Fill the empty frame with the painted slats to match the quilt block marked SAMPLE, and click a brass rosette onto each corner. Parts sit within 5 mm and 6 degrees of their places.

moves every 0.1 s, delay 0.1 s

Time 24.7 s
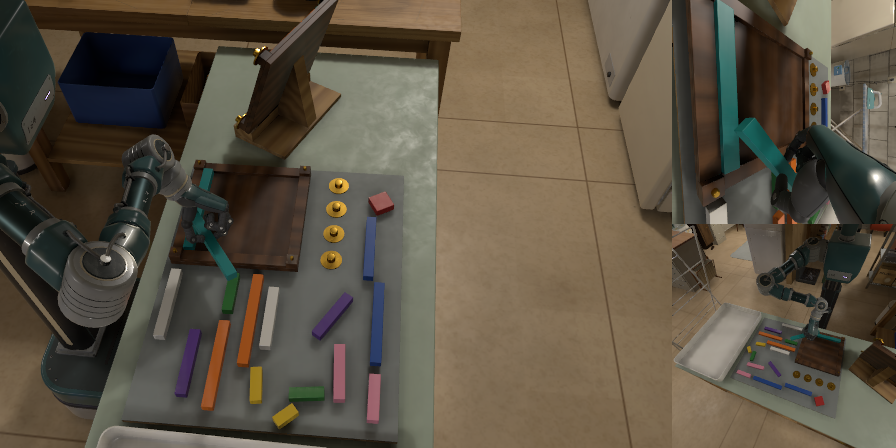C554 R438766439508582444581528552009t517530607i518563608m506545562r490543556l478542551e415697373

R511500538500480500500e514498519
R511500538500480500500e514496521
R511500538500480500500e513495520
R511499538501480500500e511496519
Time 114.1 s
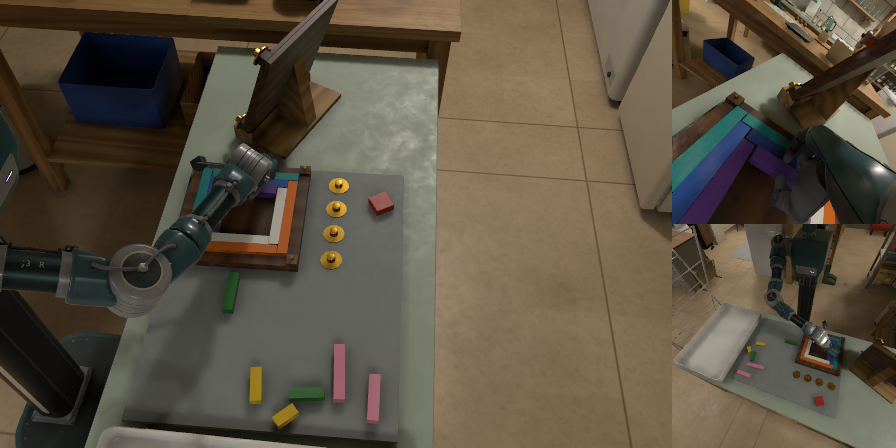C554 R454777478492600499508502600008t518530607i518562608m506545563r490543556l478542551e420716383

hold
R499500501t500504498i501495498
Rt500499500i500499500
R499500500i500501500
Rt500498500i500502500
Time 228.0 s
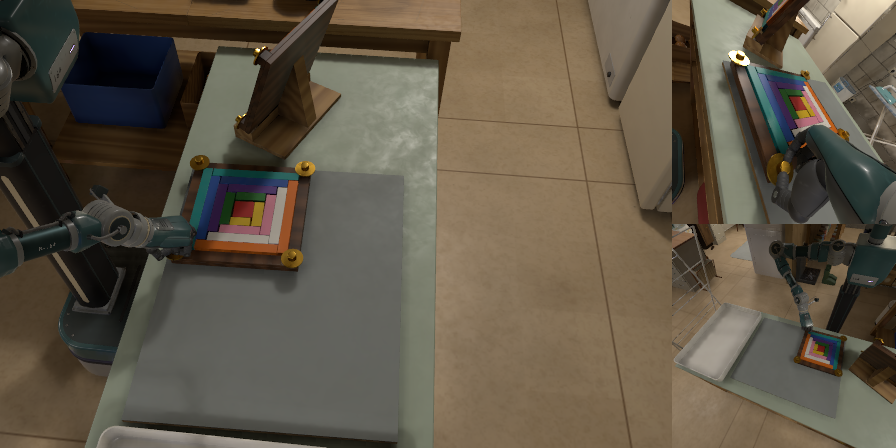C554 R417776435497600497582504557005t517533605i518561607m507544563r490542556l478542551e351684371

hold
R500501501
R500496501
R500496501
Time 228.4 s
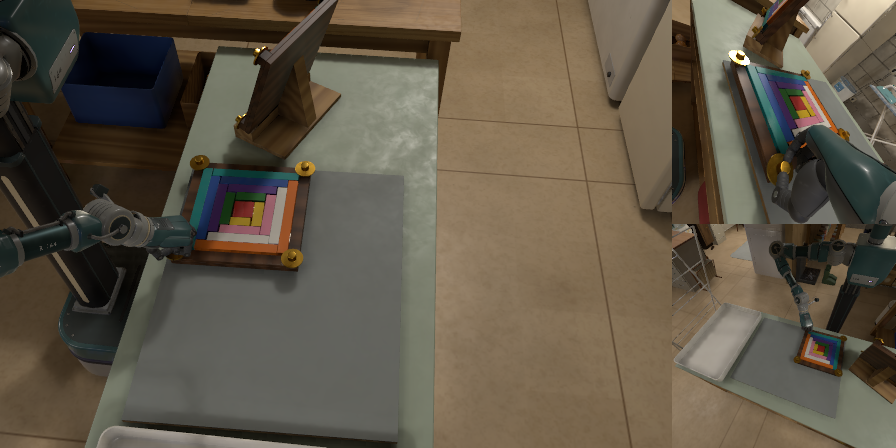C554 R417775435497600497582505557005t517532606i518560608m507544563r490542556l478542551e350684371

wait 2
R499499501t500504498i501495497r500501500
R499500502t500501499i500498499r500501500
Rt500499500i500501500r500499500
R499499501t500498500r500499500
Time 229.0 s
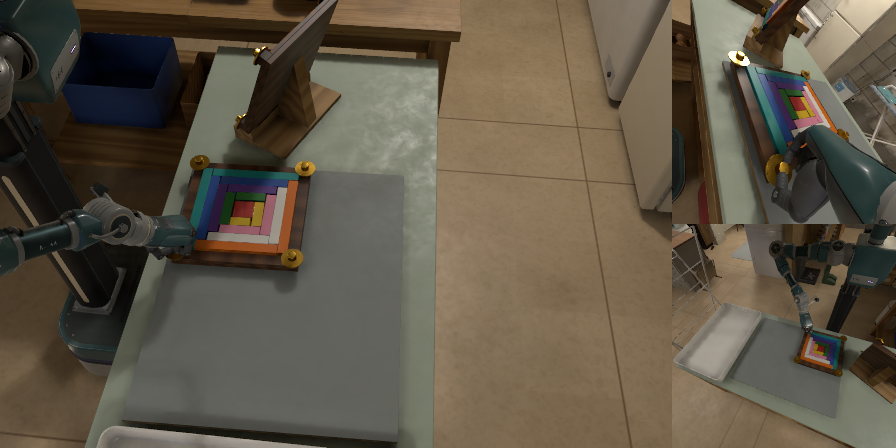C554 R417775435497600497582505557005t518532606i518560608m507544563r490543556l478542551e350684371

Rt500497500i500502500
Rt500497500i500502500
Rt500495500i499506499m500500502r500500501l500499501
Rt500497500m500499506r500498503l501497503
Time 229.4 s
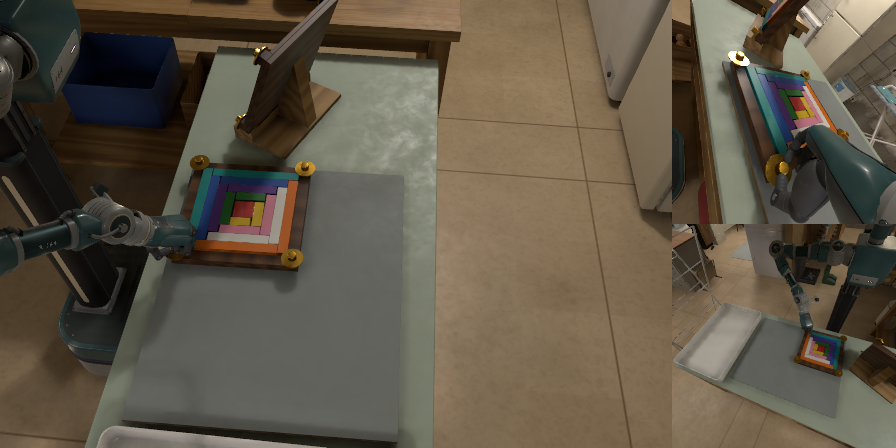C554 R417775435497600497582505557010t518529607i518563609m507544563r490542556l478542551e350684371

Rt500499500m500498507r500499506l501498505
R499497502t499497500i499504500m500499507r500499504l500499503
R499490502t499492500i499508500m500500505r500500503l500500502
R499477501t498489503i498513504m499501504r500500502l500500503
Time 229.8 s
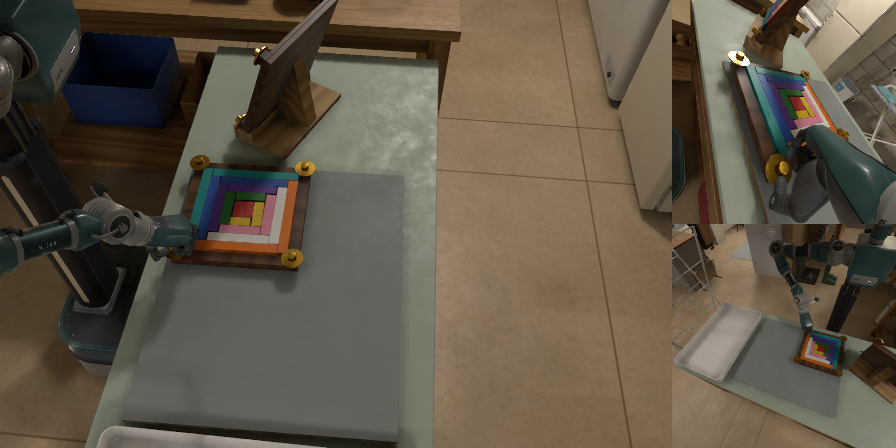C554 R417774435497600497582505557016t517525606i517569608m507543571r490540561l478540555e349683371

R499463501t497489506i498512506
R499452501t499492505r500500502
R499448501t499496503m500500501r500500502l500500502
R499453501r500500502
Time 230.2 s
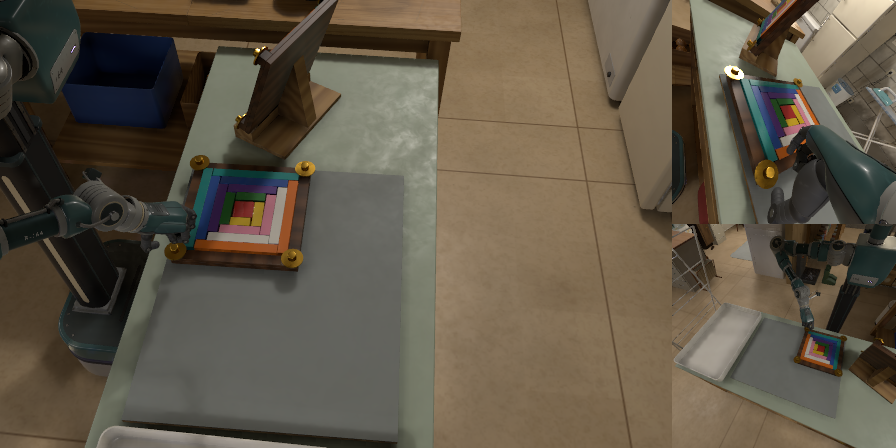C554 R417758435497600497582504557036t515512612i515582614m506544574r490540563l478540558e341678372

R499463501r500500502
R499476502l501499501
R500489502
R500497501
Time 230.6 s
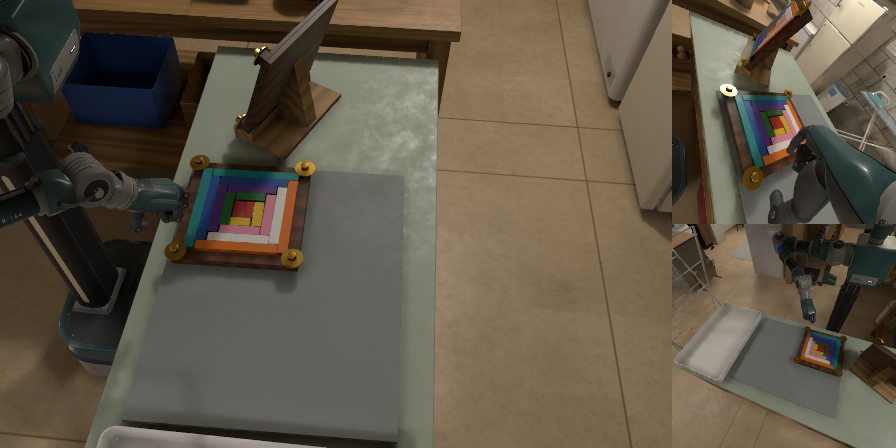C554 R417745435497600497582504557036t515512612i515583614m506543574r490540566l479539560e337677372

hold
hold
hold
hold
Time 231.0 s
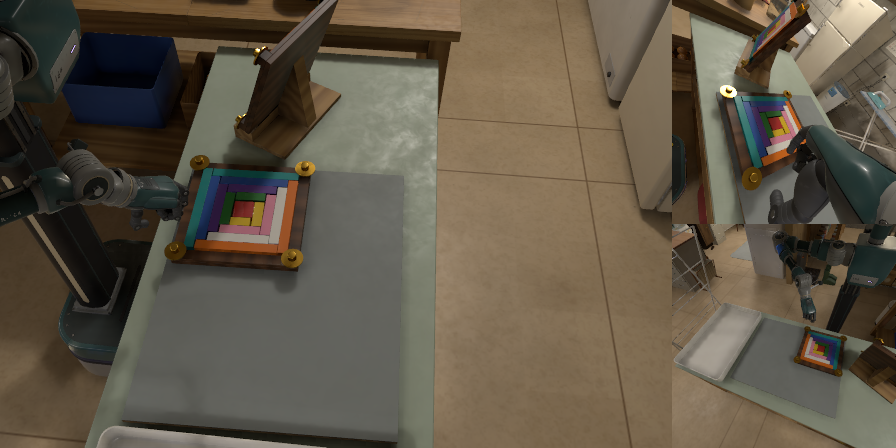C554 R417745435497600497582504557036t515512612i515583614m506543574r490540566l479539560e337677372

hold
hold
hold
hold
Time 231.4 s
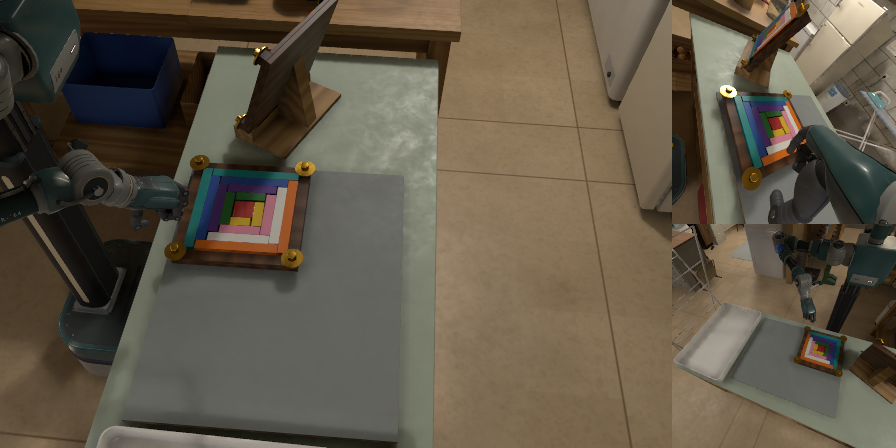C554 R417745435497600497582504557036t515512612i515583614m506543574r490540566l479539560e337677372

hold
hold
hold
hold
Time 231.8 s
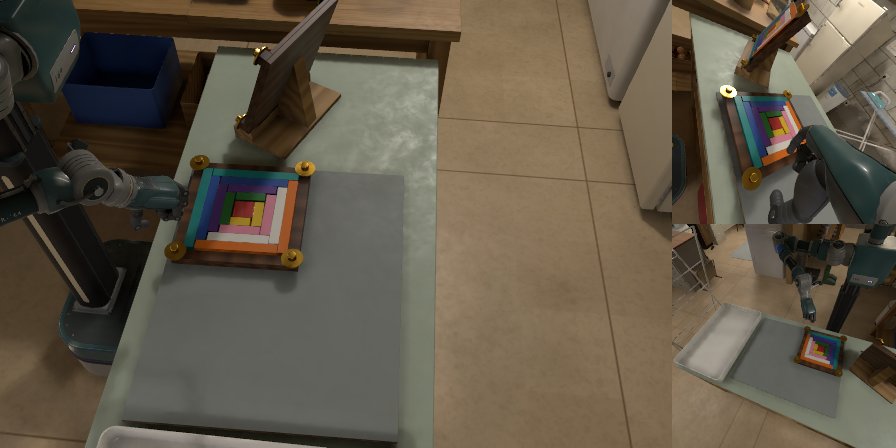C554 R417745435497600497582504557036t515512612i515583614m506543574r490540566l479539560e337677372

done
